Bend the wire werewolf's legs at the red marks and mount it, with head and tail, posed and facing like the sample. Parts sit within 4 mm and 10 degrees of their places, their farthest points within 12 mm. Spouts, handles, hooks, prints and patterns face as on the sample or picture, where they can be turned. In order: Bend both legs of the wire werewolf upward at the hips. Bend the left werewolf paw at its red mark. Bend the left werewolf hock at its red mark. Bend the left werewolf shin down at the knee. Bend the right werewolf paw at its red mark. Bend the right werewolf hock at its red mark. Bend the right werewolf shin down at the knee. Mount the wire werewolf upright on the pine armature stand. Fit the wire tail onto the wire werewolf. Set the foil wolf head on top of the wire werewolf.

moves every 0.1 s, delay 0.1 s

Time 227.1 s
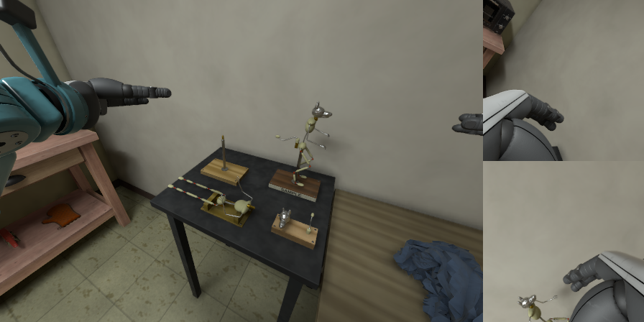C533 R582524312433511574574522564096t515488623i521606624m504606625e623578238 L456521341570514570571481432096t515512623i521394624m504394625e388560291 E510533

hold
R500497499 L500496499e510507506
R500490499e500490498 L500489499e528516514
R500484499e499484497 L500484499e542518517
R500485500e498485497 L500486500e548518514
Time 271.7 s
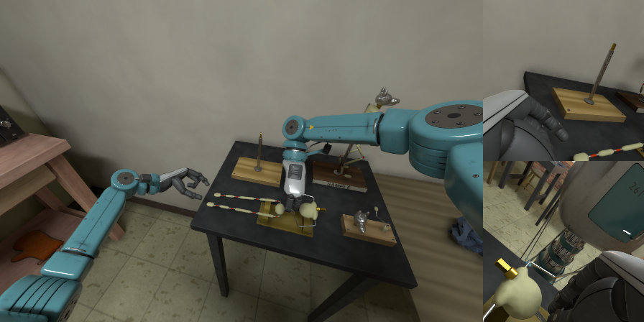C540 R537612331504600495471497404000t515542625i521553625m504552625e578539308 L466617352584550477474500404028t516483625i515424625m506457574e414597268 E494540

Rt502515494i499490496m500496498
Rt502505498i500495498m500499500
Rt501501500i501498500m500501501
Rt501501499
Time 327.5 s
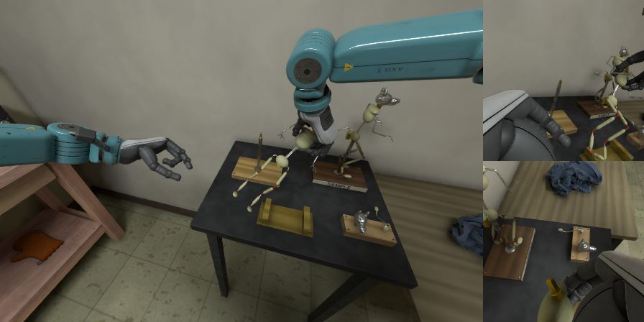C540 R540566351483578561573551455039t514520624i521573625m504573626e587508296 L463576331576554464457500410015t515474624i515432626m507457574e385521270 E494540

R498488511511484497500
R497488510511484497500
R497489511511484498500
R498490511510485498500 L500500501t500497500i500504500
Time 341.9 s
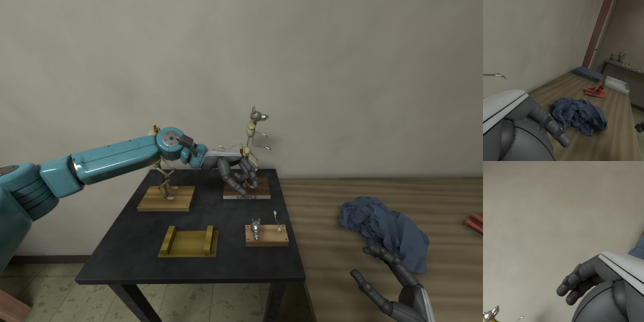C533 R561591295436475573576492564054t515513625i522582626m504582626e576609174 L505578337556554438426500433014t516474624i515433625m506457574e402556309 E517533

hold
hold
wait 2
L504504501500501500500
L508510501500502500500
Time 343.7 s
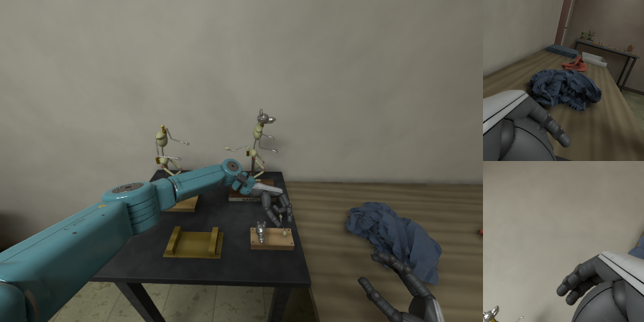C533 R563591294438475574577492563054t515513625i522582626m504582626e575609172 L531613340535557426410498456014t516474624i515433625m506457574e443573316 E518533

hold
hold
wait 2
L499499501
hold
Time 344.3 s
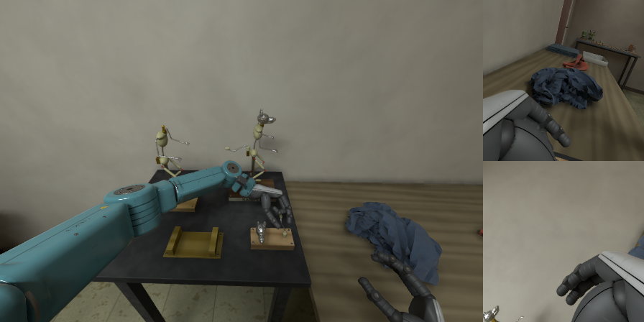C533 R563591294437475574577492563054t515513625i522582626m504582626e575609172 L531614340535558426411498455014t516474624i515433625m506457574e443573316 E518533

hold
hold
L501505499t500498500i500502500
L502511498t500494499i501506499m500500499
L503516496t500498500i500502500m500499500
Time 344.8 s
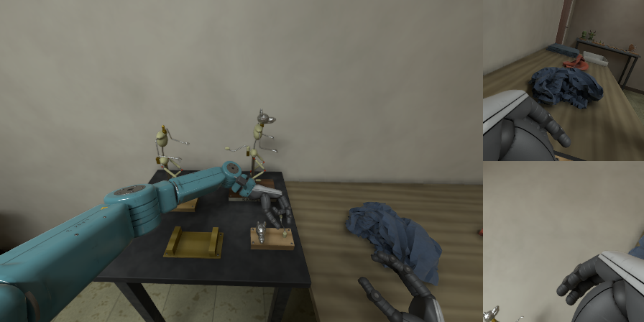C533 R563591294437475574577492563054t515513625i522582626m504582626e575609172 L531616341536558426411498455013t516473624i515434625m506457574e443574316 E518533

L503519495t500495499i500505499m500500499
L503517495t499498500i499503500m500500501
L502513496t499497500i500503500
L501506498i500503501
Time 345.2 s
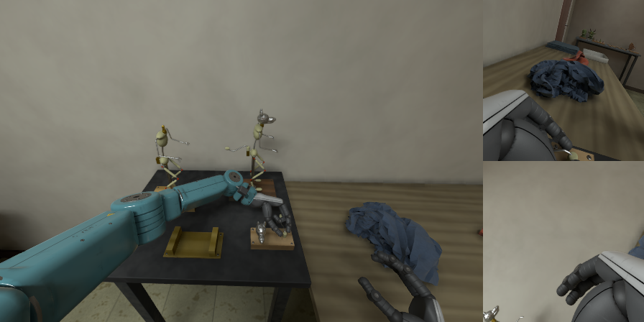C533 R563591294437475574577492563054t515513625i522582626m504582626e575609172 L532623339536557426411498455006t515468624i515439625m506457574e446577314 E518533

Lt500498501i500504501
Lt500497500i500505500
L500499500t500496500i501507499
Lt500499500i500503499
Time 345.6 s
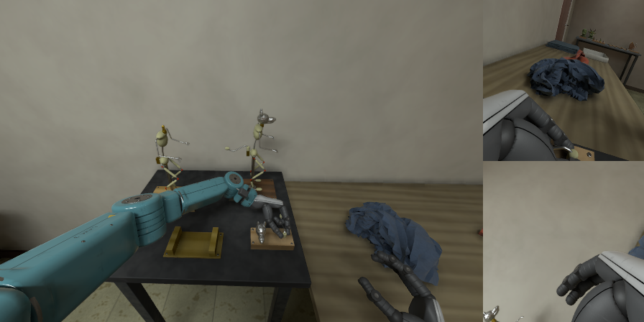C533 R563591294437475574577492563054t515513625i522582626m504582626e575609172 L532623338536558426411498455002t515466624i516442626m506457574e446578314 E518533

L500498500t501495499i501507498m500500499
L500494500t502489496i502510496m500500497
L500491500t501487496i502512496
L500489500t501488496m500500497
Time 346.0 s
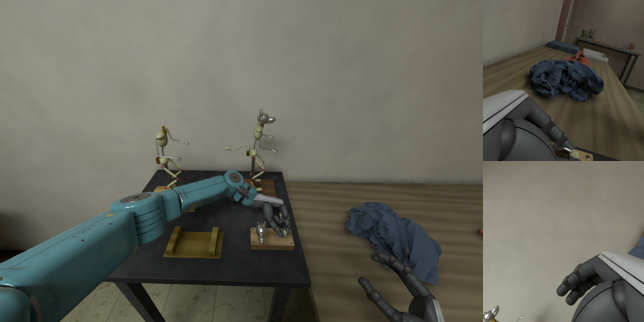C533 R563591294437475574577492563054t515513625i522582626m504582626e575609172 L532622338536558426411498455000t515466624i516444626m506457572e446578314 E518533

L500488500t501488496i502512496m500500497
L500487500m500500497e494491504
L500488500m500500497
hold
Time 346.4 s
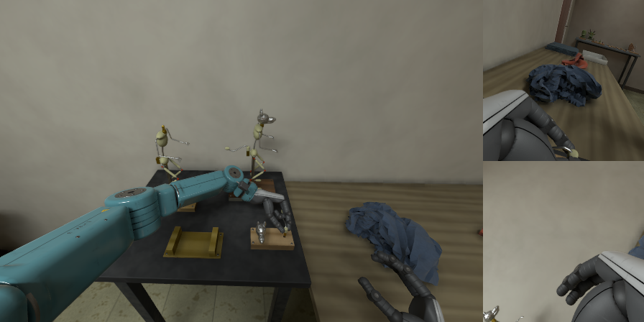C533 R563591294437475574577492563054t515513625i522582626m504582626e575609172 L532617338535558426411498455000t515465624i516444626m506456569e443575315 E518533

L500498500m500500497
hold
Lm500500497
L499499500
L497495497500497500500
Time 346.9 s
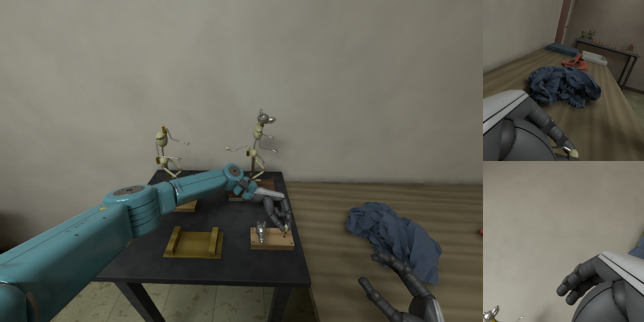C533 R563591294437475574577492563054t515513625i522582626m504582626e575609172 L532615338536558426411498455000t515465624i516444626m507456565e442574316 E518533

L495489494500492500500m500499498
L490482489500487501500
L486476486501484501500
L481476485500483501500
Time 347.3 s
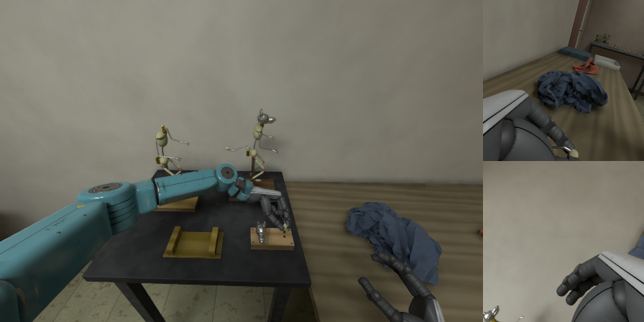C533 R563591294437475574577492563054t515513625i522582626m504582626e575609172 L529610335545558432418497443001t515465624i516444626m507455563e431572316 E518533

L475478487500484500500
L468482491500485500500e454470489
L461485495499485500500
L455489498499486500500
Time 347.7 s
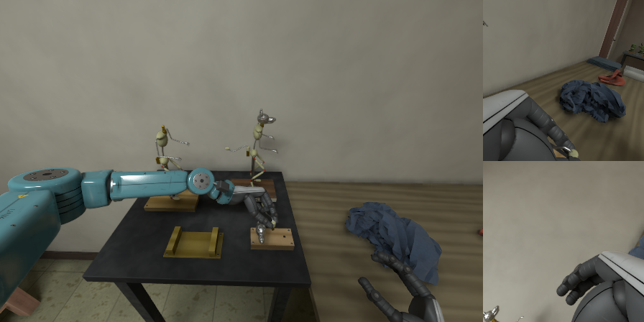C533 R563592294437475574577492563054t515513625i522582626m504582626e575609172 L518601331559559446434497425001t515465624i516444626m507455563e410561313 E518533

L450492500499487501500
L448493502500487501500
L449493504500487501500
L450493505500487501500
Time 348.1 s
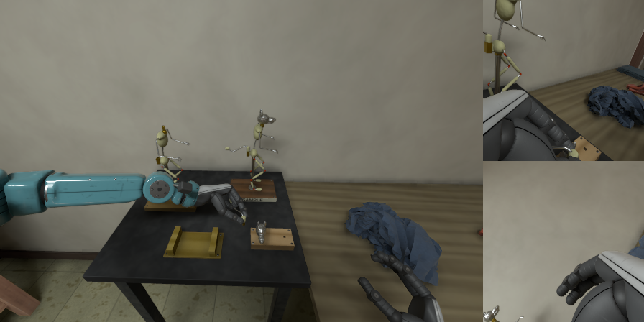C533 R563592294437475574577492563054t515513625i522582626m504582626e575609172 L497598332569560459451497413001t515465624i516444626m507455563e391552301 E518533

L451492507500487501500
L452490509500486501500
L453490510500486501500
L454489512500486501500t503488497
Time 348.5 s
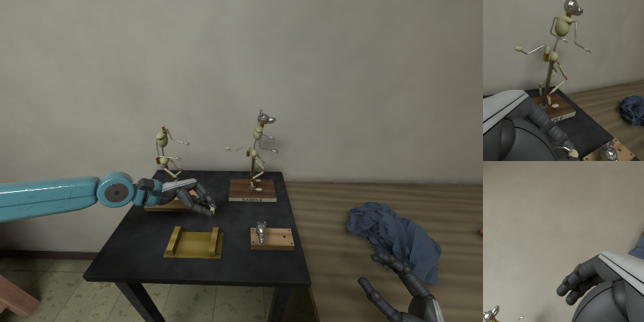C533 R563592294437475574577492563054t515513625i522582626m504582626e575609172 L476594336575561474470497405001t515465624i516444626m507455563e377549285 E518533

L455488514499485500500
L457487516500484500500
L458487517500484501500e491498474
L459486519500484501500e492500477
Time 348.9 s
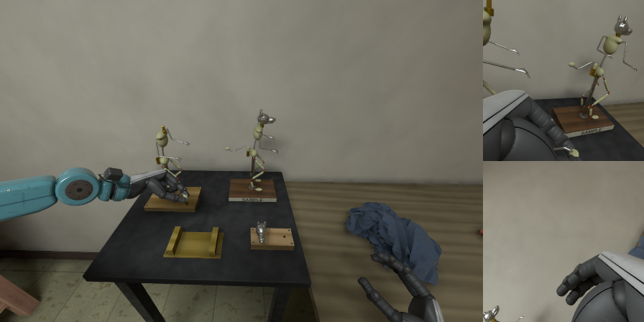C533 R563592294437475574577492563054t515513625i522582626m504582626e575609172 L459589342579561490490496401001t516465624i516444626m507455563e370546271 E518533

L459484521500484501500e494501482
L460483522500484501500
L462484523500483501500
L464483526500482501500
